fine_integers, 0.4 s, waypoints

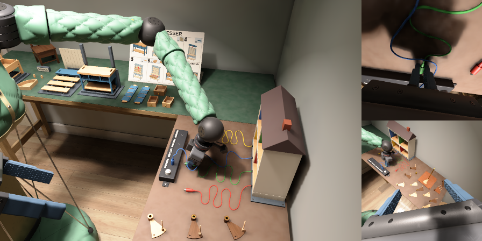R 619 -331 1249, 67 35 -65, 68 -65 34, 110. L 763 168 795, -34 4 -94, -12 -99 0, 11. Base. Camera 873 -541 1595, -16 76 -63, 98 19 -1
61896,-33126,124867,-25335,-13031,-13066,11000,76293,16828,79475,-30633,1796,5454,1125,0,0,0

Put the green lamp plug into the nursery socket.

61898,-33095,124872,-25341,-13034,-13067,11000,76311,21059,81993,-30935,1538,3619,36,0,-11,-1
